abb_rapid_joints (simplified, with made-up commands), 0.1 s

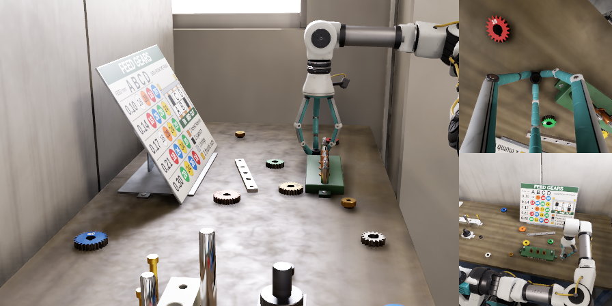R joints 42 112 -21 101 -70 92 89, 424 -516 905, 0 0 -100, -7 100 0, 24, tips 0 -17 199, 16 10 199, -16 10 199. Torso joints 157. Base. Camera 429 957 1324, 14 -95 -28, -99 -15 -1
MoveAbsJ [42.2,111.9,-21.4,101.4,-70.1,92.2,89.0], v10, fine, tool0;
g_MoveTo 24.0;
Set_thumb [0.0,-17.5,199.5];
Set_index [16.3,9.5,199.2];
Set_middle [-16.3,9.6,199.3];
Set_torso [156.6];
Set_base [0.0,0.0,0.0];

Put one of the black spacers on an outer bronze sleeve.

MoveAbsJ [42.3,111.8,-21.6,101.5,-70.1,92.1,89.0], v20, fine, tool0;
g_MoveTo 7.0;
Set_thumb [0.0,-7.3,196.0];
Set_index [3.2,1.9,194.7];
Set_middle [-3.2,2.1,194.8];
Set_base [0.0,-0.1,0.0];
